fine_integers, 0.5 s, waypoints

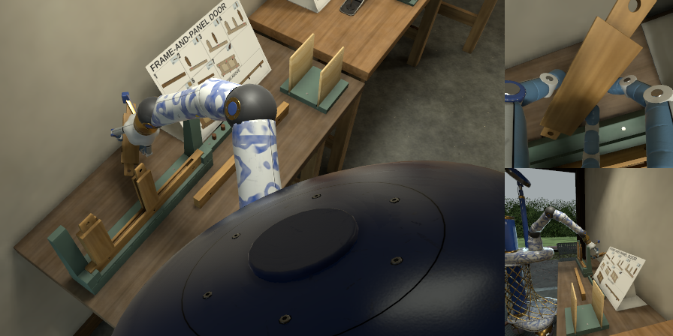R 660 -205 150, 52 -5 -85, -63 -70 -34, 45, tips 0 -37 147, 21 18 144, -21 18 145. Base. Camera -117 275 1242, 35 -45 -82, -79 -61 0
65952,-20525,14952,-26397,11366,-7774,4501,0,-3683,14664,2058,1783,14445,-2100,1771,14455,0,0,0

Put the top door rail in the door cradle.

62777,-20810,17758,-26454,8587,-10650,2987,0,-2119,14181,1558,683,14045,-1599,772,14055,-1,13,1
